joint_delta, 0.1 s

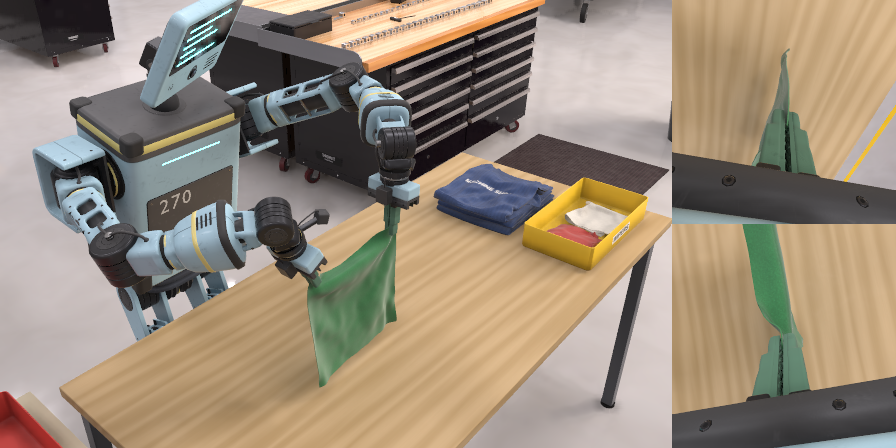R joints 98 20 -71 68 -80 85 -43, 565 -50 312, -1 47 -88, 100 1 -1, 2. L joints 127 27 -120 70 -59 80 126, 567 203 320, 1 -8 -100, 100 1 1, 2. Torso joints 504. Base. Camera 1406 -871 1138, -59 63 -51, 74 68 -2

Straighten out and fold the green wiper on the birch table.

R500499500499500501500498 L500500500500500500499498 B500500500
